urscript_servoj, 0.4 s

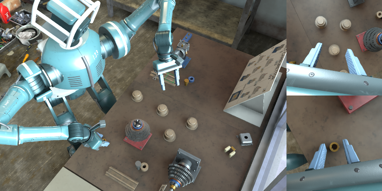R joints 118 50 -126 124 -66 42 -33, 370 -98 20, 1 50 -86, 100 1 1, 40. L joints -15 129 37 119 -63 65 33, 425 236 206, 40 -11 -91, -27 -96 -1, 57. Torso joints 258. Base. Camera 973 -362 1172, -47 39 -79, 63 78 0
servoj([2.0659, 0.8669, -2.1937, 2.1685, -1.1463, 0.7349, -0.5688]) # right
rq_move(163) # right
servoj([-0.2704, 2.2553, 0.6526, 2.0712, -1.0938, 1.1265, 0.5745]) # left
rq_move(122) # left
set_torso([0.258])
set_base([0.000, 0.000, 0.0000])

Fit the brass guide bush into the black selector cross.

servoj([2.0581, 0.8630, -2.2049, 2.1681, -1.1587, 0.7202, -0.5688]) # right
servoj([-0.2700, 2.2563, 0.6539, 2.0693, -1.0918, 1.1281, 0.5734]) # left
set_base([0.000, 0.000, -0.0001])
